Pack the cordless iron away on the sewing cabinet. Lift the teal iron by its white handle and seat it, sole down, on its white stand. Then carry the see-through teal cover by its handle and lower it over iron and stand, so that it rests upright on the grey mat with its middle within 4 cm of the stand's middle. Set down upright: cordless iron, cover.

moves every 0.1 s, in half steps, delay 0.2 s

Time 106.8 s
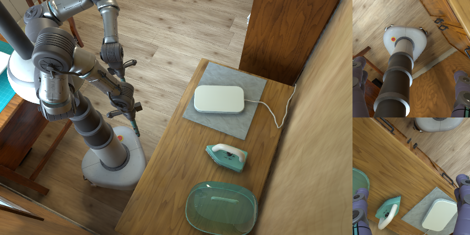C563 R455715357500600500465500594083t500450596i508549597m492549597e426625359 L440728407500600500535500406083t500550596i508451597m492451597e429667458

hold
R514500498502506493500t500504500i500496500m500496500
R540500495506518484500t500507500i500493500m500493500
R566502491509530474500t500510500i500490500m500490500
R586504488511538466500t500510500i500490500m500490500
R596504487514542463500t500509500i500489500m500489500
R601504488518544461500t500507500i500489500m500489500
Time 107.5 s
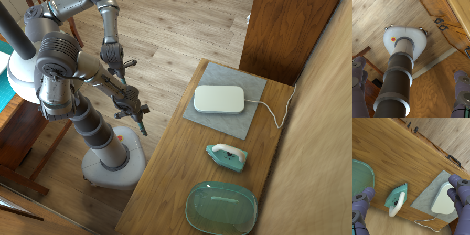C563 R465716356514599504480499598071t500459596i508540597m492540597e428626357 L440728407500600500535500406083t500550596i508451597m492451597e429667458

R601504488522542460500t500506500i500490500m500490500
R601504488524540460500t500505500i500496500m500496500
R602504487528540461500t500506500i500496500m500496500
R603506489531538462500t500499500i500499500m500499500
R601506490533536461500t500509499i500489498m500489498
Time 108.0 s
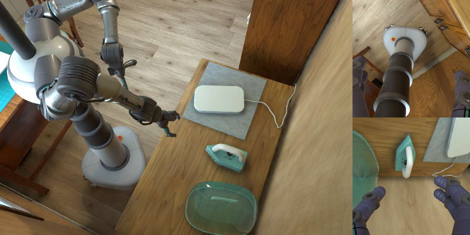C563 R495717353553584510518477596047t500469597i508528597m492528597e441635342 L440728407500600500535500406083t500550596i508451597m492451597e429667458

R601504490537532462500t500499500i500498500m500498500e534582424
R597504489538530464500t500502500
R592504488536528467500t500507499i500499500m500499500
R576504490531522470500t500502500i500502500m500502500
R556502492523516479500
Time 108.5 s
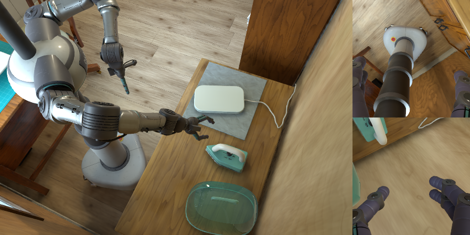C563 R520718350578561513531444577040t500472597i508524597m492524597e449651328 L440728407500600500535500406083t500550596i508451597m492451597e429667458

R532500495513508488500t500498500
R512500499507502494500
R502500501501500498500
hold
hold
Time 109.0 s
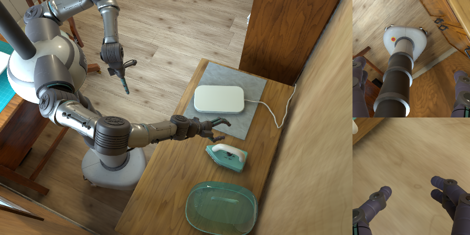C563 R531718348587547513529429564039t500474596i508525597m492525597e453665323 L440728407500600500535500406083t500550596i508451597m492451597e429667458

R498502501 L498502501
R498510501e499514498 L498510501e500512500
R498524501e499526498 L500524500e500526500
R500536500e500536500 L500534500e500536500
R500544500e502544499 L500544500e500542500
R500550500e502550499 L500550500e501546498
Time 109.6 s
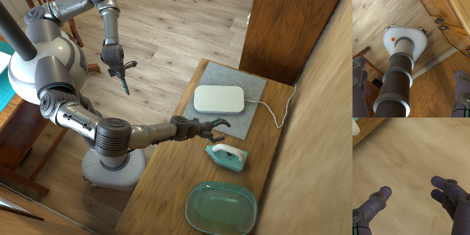C563 R531722349587547512529429564039t500474596i508525597m492525597e453670323 L440731407500600500535500406083t500550596i508451597m492451597e429672458

R500546500e500546500 L500546500e500544500
R500544500e500544500 L500544500e500544500
R498542501e500542500 L500542500e500542500
R498542501e500542500 L500542500e500542500
R500542500e500542500 L498542501e500544500
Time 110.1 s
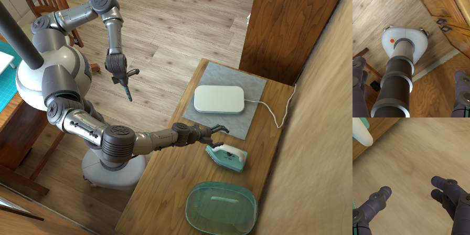C563 R531733349587547512529429565039t500474596i508525597m492525597e453680323 L440743407500600500535500406083t500550596i508451597m492451597e429681458

R500538500e500540500 L498540501e500542500
R500538500e500540500 L500540500e500540500
R498538501e500540500 L500538500e500538500
R500540500e500540500 L500538500e500540500
R500538500e500540500 L500538500e500540500
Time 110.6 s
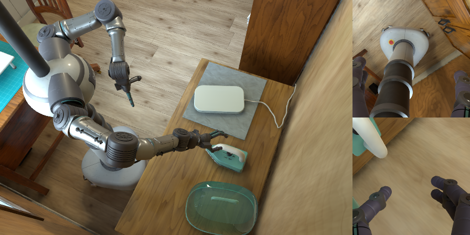C563 R531745349587547512529429565039t500474596i508525597m492525597e453691323 L440754407500600500535500406083t500550596i508451597m492451597e429693458

R500540500e500540500 L500540500e500540500
R498538501e500538500 L498538501e500538500
R498536501e500536500 L498536499e500538500
R500536500e500538500 L500536500e500538500
R500534500e500538500 L500534500e500536500
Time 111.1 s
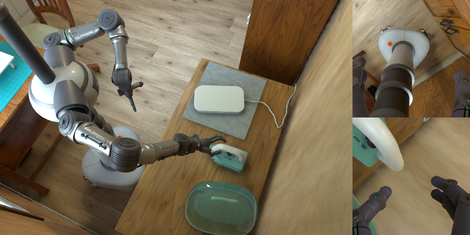C563 R531755349587547512529429565039t500474596i508525597m492525597e453702323 L440765407500600500535500406083t500550596i508451597m492451597e429703458

R500528500e498532501 L500528500e498532501
R500516500e498520501 L500518500e498522501
Le499510502
hold
hold
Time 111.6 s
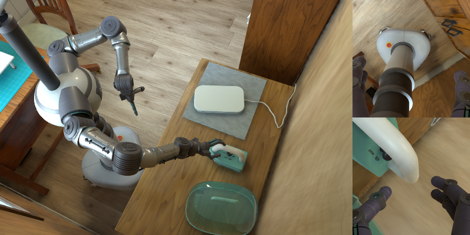C563 R531763349587547512529429564039t500474596i508525597m492525597e453710323 L440772407500600500535500406083t500550596i508451597m492451597e429712458

R513510502t500501500i500499500m500499500
R529520506
R538524508t500512498i500491499m500491499
R537522506t500501500i500499500m500499500
R533518505t500507499i500494499m500494499
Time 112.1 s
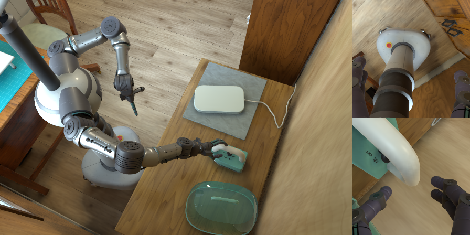C563 R534765349587547512529429565039t500475596i508525597m492525597e455712326 L440773407500600500535500406083t500550596i508451597m492451597e429712458

R524514505t500497500i500501500m500501500
R513506502t500498500i500501500m500501500
R504502501
hold
hold
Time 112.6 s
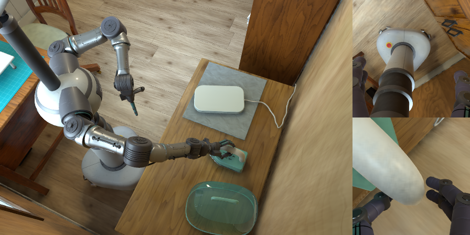C563 R541769351587547513529429565030t500479595i508520596m492520596e459718332 L440773407500600500535500406083t500550596i508451597m492451597e429712458

Rt500501500i500499500m500499500
Rt500504500i500495500m500495500
hold
Rt500504500i500495500m500495500
Rt500504500i500496500m500496500
Rt500504500i500496500m500496500
Rt500500501i500496500m500495500
Rt500499500i500496500m500501500
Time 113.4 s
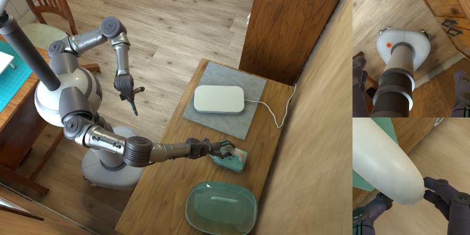C563 R541770351587547512529429565022t500483596i508515597m492516597e459719332 L440773407500600500535500406083t500550596i508451597m492451597e429712458

Ri500495500m500501500
Ri500497500
Rt500512496i500493497m500491497
Rt500519493i500488495m500485495
R499496502t500515495i500490496m500488496
R498476513t500516494i500488495m500486496
R498452528500498500500t500519491i500486493m500485494
R500434550499494498500t500524488i500486493m500485494 L498498501
R497430570500490500500t500527485i500485493m500484493
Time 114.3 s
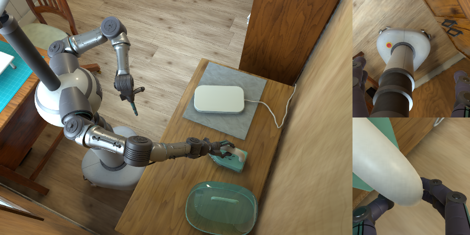C563 R541768352587548513529429564018t500483596i508510596m492513596e459717333 L440773407500600500535500406083t500550596i508451597m492451597e429712458

R496444588500486500500t500529483i500484492m500482492
R497462599500484500500t500529482i500483491m500481491
R496478603500482500500
R497484605500482500500
R498490607500484500500
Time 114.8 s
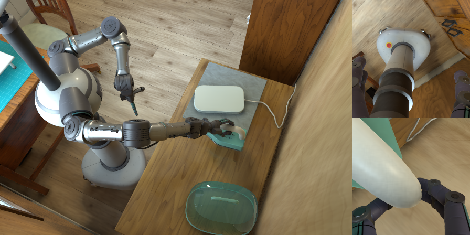C563 R541755371585548521523430567016t500483596i508509596m492512596e460705344 L440773407500600500535500406083t500550596i508451597m492451597e429712458

R498494607502484499500
R495496606501484498500
R496500603499484498500
R497506597500486500500
R496512588500490500500
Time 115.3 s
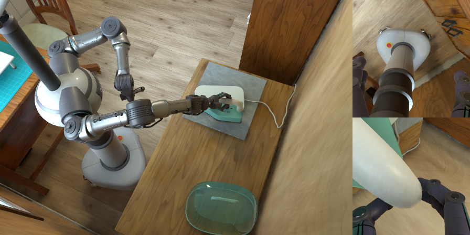C563 R540753402581547535511429570016t500484596i508509596m492512596e461709367 L440773407500600500535500406083t500550596i508451597m492451597e429712458

R497516568500494500500
R499514546500496500500
R498508521
R498500507
hold
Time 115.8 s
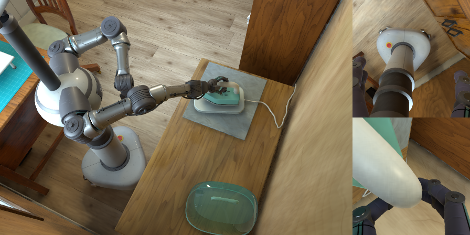C563 R540758420578547541506429570016t500484596i508509596m492513596e459718380 L440773407500600500535500406083t500550596i508451597m492451597e429712458

hold
hold
hold
R498494499
hold
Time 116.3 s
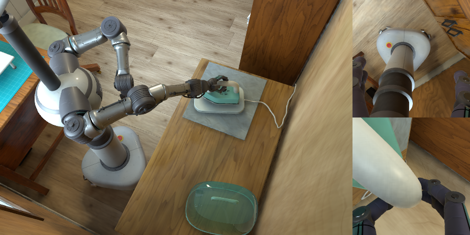C563 R540758421578547541506429570016t500484596i508509596m492513596e459719381 L440773407500600500535500406083t500550596i508451597m492451597e429712458

R498494499
hold
hold
hold
R501506498498502501500
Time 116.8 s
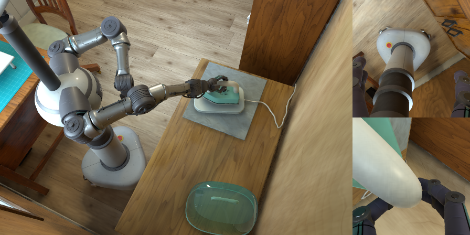C563 R540758421578547541506429570016t500484596i508509596m492512596e459719381 L440773407500600500535500406083t500550596i508451597m492451597e429712458

R502516501499504502500
R499516504501504502500
R497512503i500484492
hold
hold
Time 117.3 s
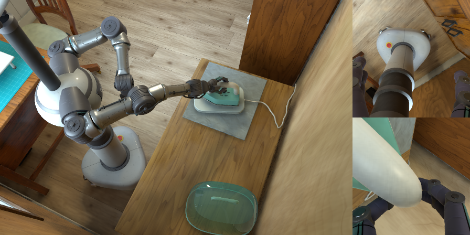C563 R540761422578548539508430571016t500484596i508509596m492512596e458723383 L440773407500600500535500406083t500550596i508451597m492451597e429712458

hold
R500500500t500516493i500491496m500489496
Rt500499500i500499500m500499500
Ri500501500m500501500
hold
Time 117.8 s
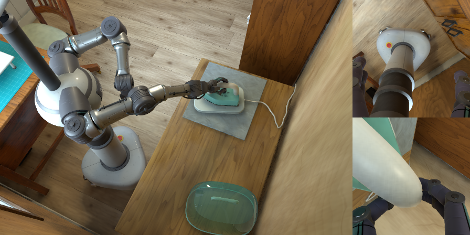C563 R540762422579548539508429570017t500484596i508510596m492513596e459724383 L440773407500600500535500406083t500550596i508451597m492451597e429712458

Rt500501500i500501500m500501500
Rt500499500m500501500
Rt500496500i500505500m500505500
Rt500492500i500513500m500508500
Rt500494500i500511500
Rt500497500
Rt500501500
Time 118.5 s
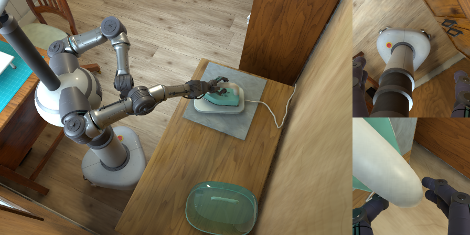C563 R540762422578548539508429570032t500476596i508518597m492520597e459724383 L440773407500600500535500406083t500550596i508451597m492451597e429712458

hold
R494490493500502500500t500501500
R479472485
R468460484
R466460489
R475472493
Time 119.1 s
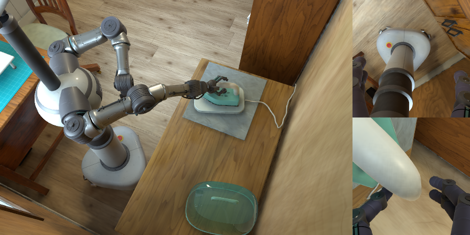C563 R539760420579548538509430570036t500476596i508523597m492523596e459717381 L440773407500600500535500406083t500550596i508451597m492451597e429712458

hold
R498498499
hold
hold
hold
hold
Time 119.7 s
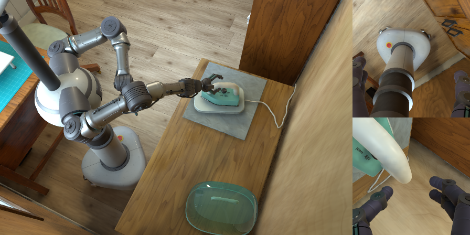C563 R534754418579548538509429570036t500476596i508523597m492523596e458707377 L440773407500600500535500406083t500550596i508451597m492451597e429712458

hold
R500500500
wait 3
R498496501 L498496501
R498486501e500486500 L500486500e500486500
R500472500e502472499 L500472500e500472500
R500458500e502460499 L500458500e500458500
R500448500e498452501 L498448501e498452501
R500444500e496450501 L500446500e498452501
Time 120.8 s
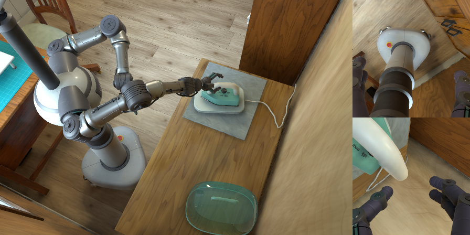C563 R534751418579548538509430570036t500476596i508523597m492523596e458704377 L440769407500600500535500406083t500550596i508451597m492451597e429709458

R498452501e498454501 L500452500e500456500
R500458500e500458500 L499458498e500458500
R499458498e500458500 L499456498e500456500
R499458498e500458500 L500458500e500458500
R498458501e500458500 L500458500e500458500
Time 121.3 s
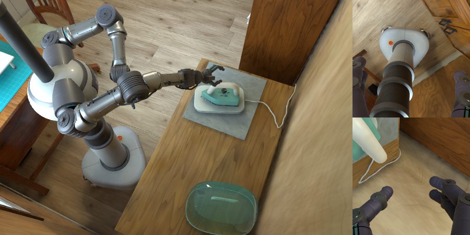C563 R534737418579548538509429570036t500476596i508523597m492523596e457689377 L440755407500600500535500406083t500550596i508451597m492451597e428694458

R500458500e500460500 L498460501e500460500
R500460500e500462500 L500460500e500462500
R500462500e500462500 L500462500e500462500
R498470501e504466499 L500470500e502464499
R500482500e504478499 L498484501e503476497
